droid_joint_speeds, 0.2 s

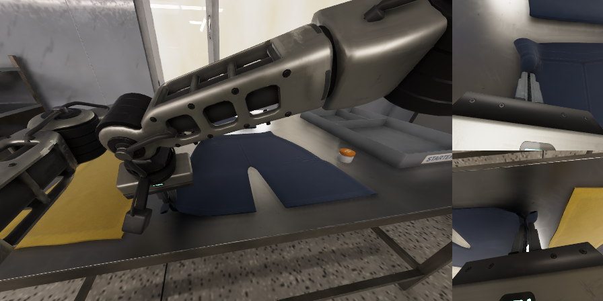R joints 126 -15 -103 90 -76 64 -104, 345 184 67, 33 17 -93, -46 89 0, 6. L joints 97 25 -98 54 -103 61 38, 708 219 46, 57 5 -82, 8 -100 0, 3. Torso joints 228. Base. Head 10 30. Camera 129 16 326, 85 15 -50, 17 -98 0

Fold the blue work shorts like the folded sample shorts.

[0.17, 0.18, 0.16, 0.06, 0.09, 0.18, -0.05, 0.93, 0.10, -0.08, 0.04, -0.08, 0.02, 0.08, -0.03, 0.99, 0.000, 0.000, 0.000, 0.00, 0.00, 0.00]
